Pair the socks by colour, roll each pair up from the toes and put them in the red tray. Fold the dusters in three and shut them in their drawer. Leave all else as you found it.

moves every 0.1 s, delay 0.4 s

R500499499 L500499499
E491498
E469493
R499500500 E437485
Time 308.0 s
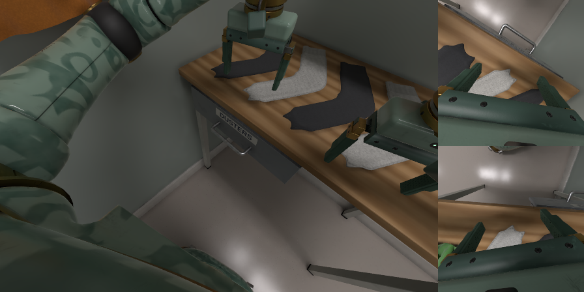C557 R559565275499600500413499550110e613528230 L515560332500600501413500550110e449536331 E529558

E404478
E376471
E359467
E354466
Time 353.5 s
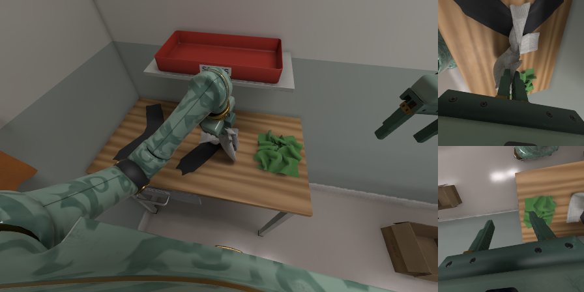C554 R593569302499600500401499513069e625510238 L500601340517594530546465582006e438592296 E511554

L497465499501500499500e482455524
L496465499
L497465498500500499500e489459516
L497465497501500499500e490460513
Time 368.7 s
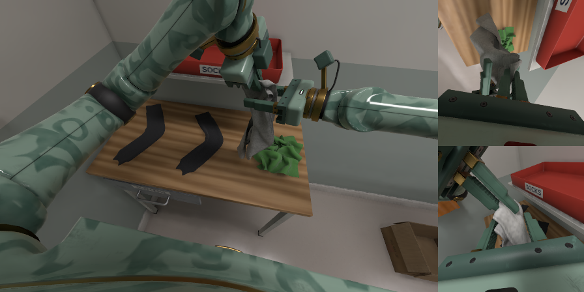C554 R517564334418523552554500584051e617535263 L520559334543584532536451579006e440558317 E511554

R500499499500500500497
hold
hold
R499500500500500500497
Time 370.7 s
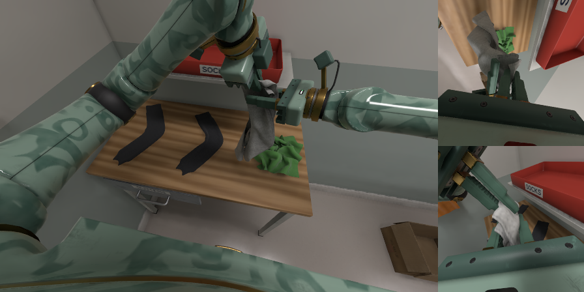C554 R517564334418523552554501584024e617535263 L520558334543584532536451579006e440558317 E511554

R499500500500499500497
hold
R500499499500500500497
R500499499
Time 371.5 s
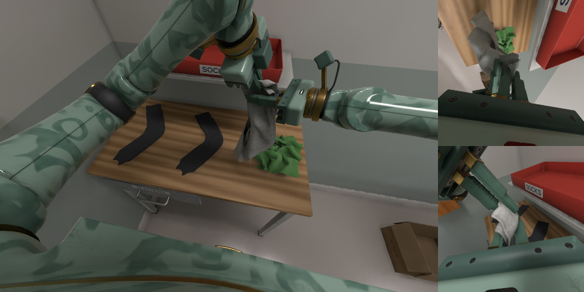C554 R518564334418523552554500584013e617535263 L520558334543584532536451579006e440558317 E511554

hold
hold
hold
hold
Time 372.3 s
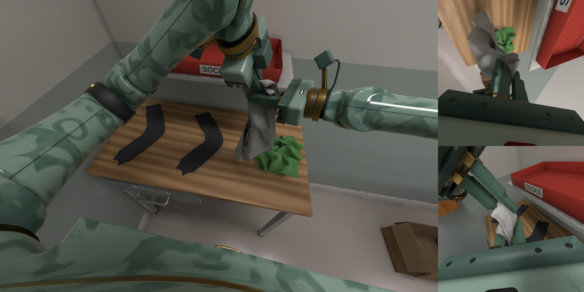C554 R518564335418523552554501584008e617535263 L520558334543584532536451579006e440558317 E511554

hold
hold
hold
hold
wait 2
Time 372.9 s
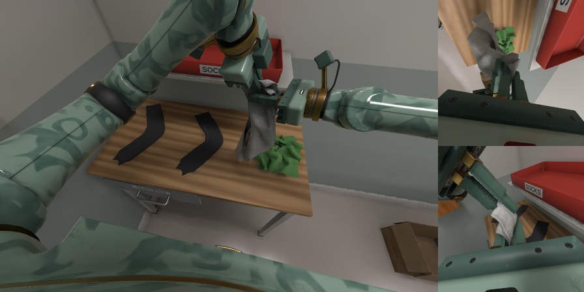C554 R518564335418523552554501584008e617535263 L520558334543584532537451579006e440558317 E511554

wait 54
L500500500501500500510
L500500500500500500507
R499499499501500500497 L501500500500500500500
L500500500500500500503
L500499499500500500505
L498497498
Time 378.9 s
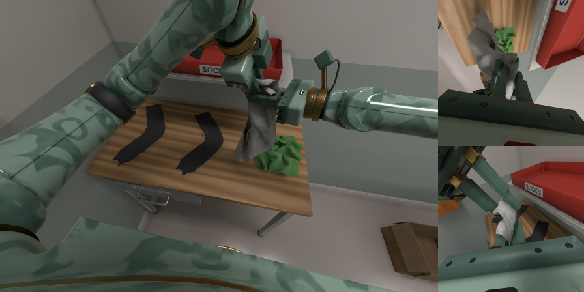C554 R518564334418523552554501584007e617535263 L520558334543584532537451579013e440558317 E511554

L497494497500500500505
R500499499500500500507 L494490496
R500500500 L491486496501500500508
R500500500500500500507 L489487497500500500500e493492502
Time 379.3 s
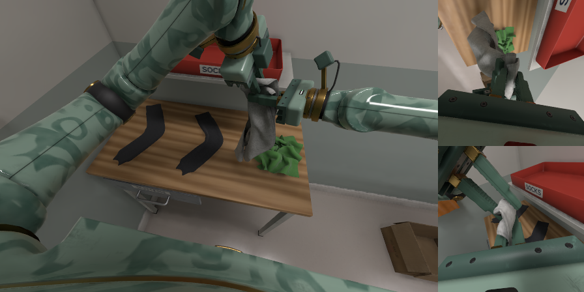C554 R517564334418522552554500584005e617535263 L519558334543584532537452579018e439557317 E511554

L488493499498501501509e492495501
L488498502496501502500
L487500504495501503509
L486502506495501503500
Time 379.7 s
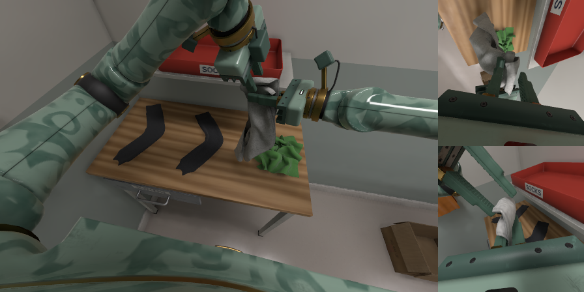C554 R517564334418522552553500584006e617535263 L516553333543584532537451579031e437553318 E511554

L486503509496502503509
L485504511496502503500
L485505513495501503508
L485507515495501503500
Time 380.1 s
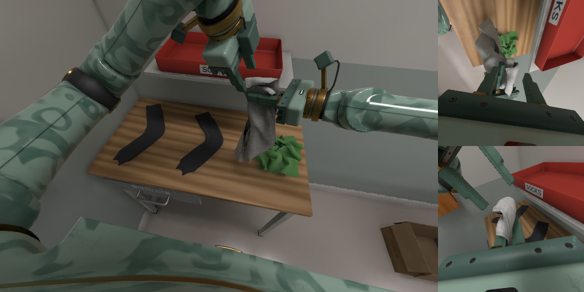C554 R517564335418522552554500584006e617535263 L511553334541588526540458581049e432551319 E511554

L485509517496501503504
L488509516497501503500e498506499
L491507513497501502500e500506499
L495505507
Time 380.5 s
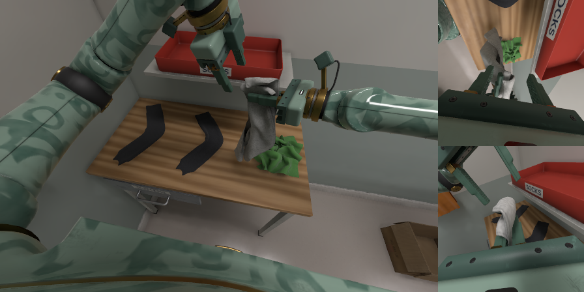C554 R518564335418522552554500584006e617535263 L505555340537591519543465583066e428550319 E511554

hold
L499500500
hold
hold
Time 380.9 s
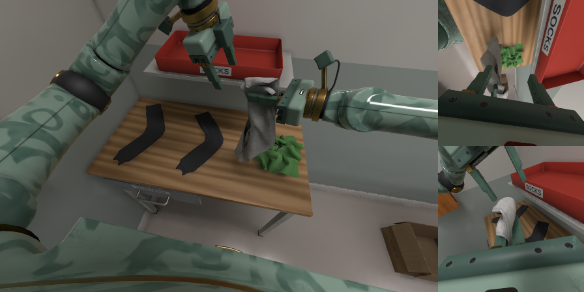C554 R517564334418522552554500584006e617535263 L501559345535593514546470584070e428552318 E511554

hold
hold
L500498499
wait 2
L500500499
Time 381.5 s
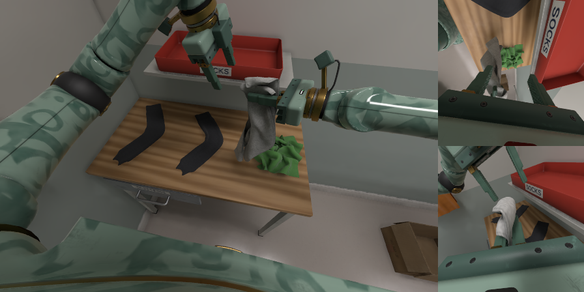C554 R517564334418522552554500584006e617535263 L500559346535593515545470584070e428552318 E511554

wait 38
R500499499504499497500
R500499499509497494500
R500500499513496492500
R500500500517496490500
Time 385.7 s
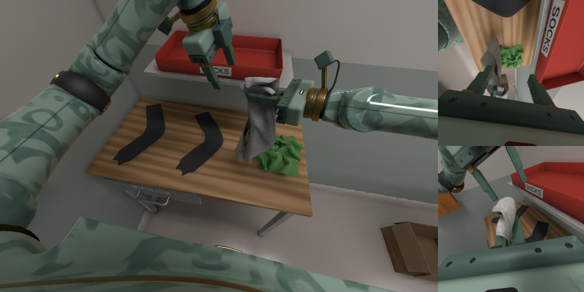C554 R517564334418522552554500584006e617535263 L501558346535593515545470584070e428552318 E511554

R500499500521494488500
R499499499524493486500
R500500499528492484500
R500500499531491482500
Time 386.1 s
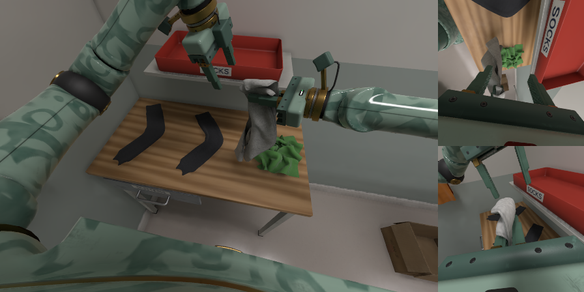C554 R518564334418522552548479585006e617534263 L501558346535593515545470584070e428552318 E511554

R500500499532491480500e501498500
R500499500533491480500
R499499500534491480500e499495502
R499500499534491480500
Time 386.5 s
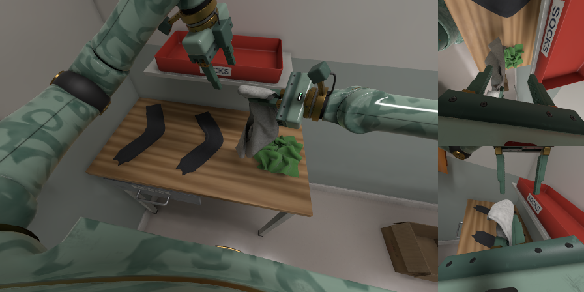C554 R518564334417522552529437573006e618537262 L501558346535593515545470584070e428552318 E511554

R500500499534490480500
R500500499534491480500
R500499499534491480500
R500500500533491480500
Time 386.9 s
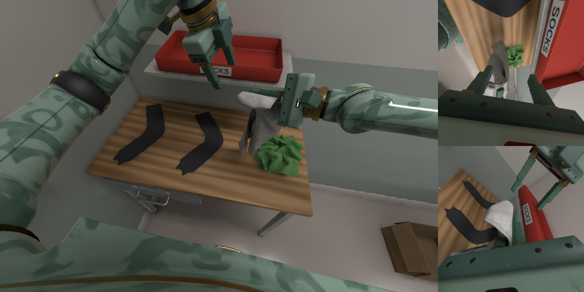C554 R517564334418522552497406535006e617536263 L501558346535593515545470584070e428552318 E511554

R500499500533490480500
R499499499533490480500
R500499499534491480500
R500500499534491480500
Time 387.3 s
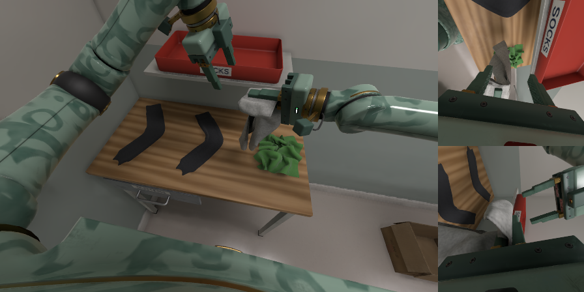C554 R518564334418522552465407485006e617536263 L501558346535593515545470584070e428552318 E511554

R500500499534491480500
R500499500534491480500
R500499500534491480500
R500499499534490480500
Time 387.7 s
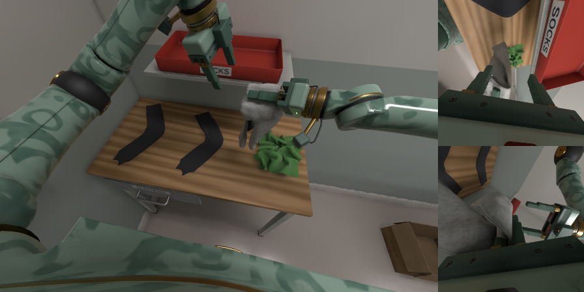C554 R518564334418522552446441440006e617535263 L501558346535593515545470584070e428552318 E511554

R500500499533490480500
R500500500533491480500
R500499500534491480500
R500499499534491480500
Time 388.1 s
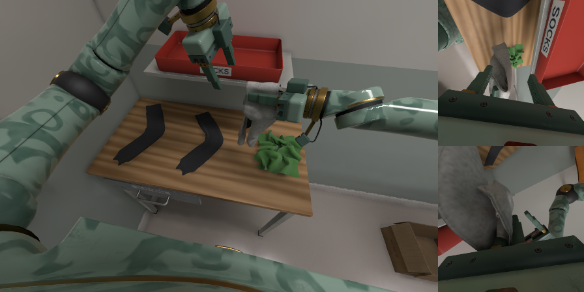C554 R518564334418522552446495416006e617535263 L501558346535593515545470584070e428552318 E511554

R500499499534491480500
R499500499534491480500
R499500499534491480500
R500499500533490480500
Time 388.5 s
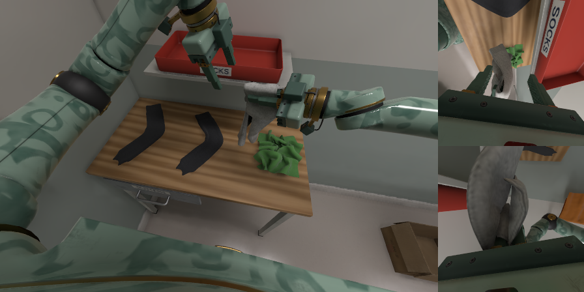C554 R518564334418522552464550421006e617535263 L501558346535593515545470584070e428552318 E511554

R500499500533490480500
R500500499534491480500
R500500499534491480500
R500499500534491480500
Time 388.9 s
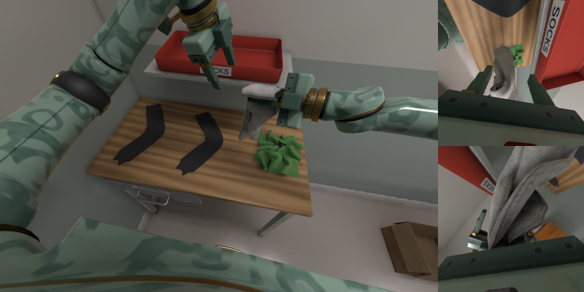C554 R517564334418522552495589454006e617535263 L501558346535593515545470584070e428552318 E511554

R500499500534490480500
R500500499534490480500
R500500499533491481500
R500499499532492481500
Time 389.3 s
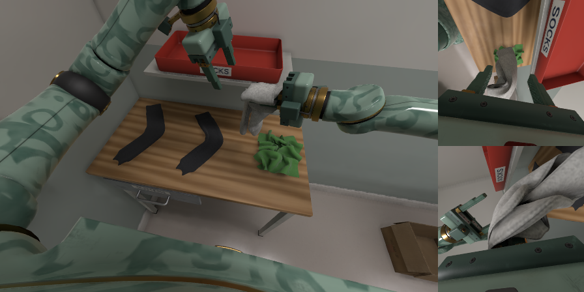C554 R517564334418523552528596502006e617535263 L501558346535593515545470584070e428552318 E511554

R500499500529492483500
R499499500526492484500
R499500499522494487500
R500500499519495489500
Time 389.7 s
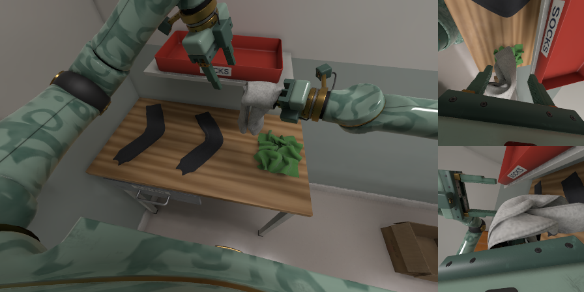C554 R518564334418522552551571549006e617535263 L501558346535593515545470584070e428552318 E511554

R500500499515496491500
R500499500511497493500
R500499499506498496500
hold
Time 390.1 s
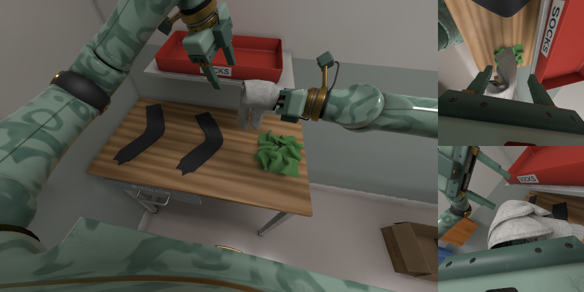C554 R517564334418522552557539573006e617535263 L501558346535593515545470584070e428552318 E511554

hold
hold
hold
hold
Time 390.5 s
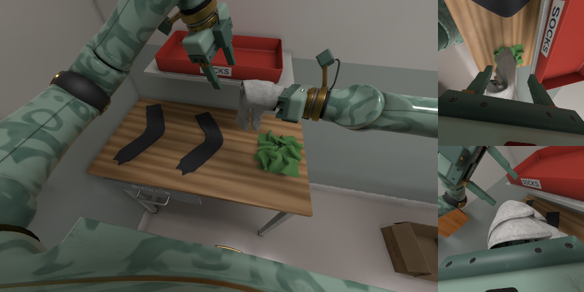C554 R518564334418523552557527578006e617534263 L501558346535593515545470584070e428552318 E511554

hold
hold
hold
hold
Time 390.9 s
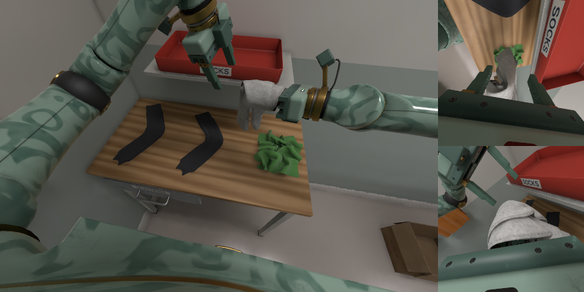C554 R518564334418523552557527578006e617534263 L501558346535593515545470584070e428552318 E511554

hold
hold
hold
hold
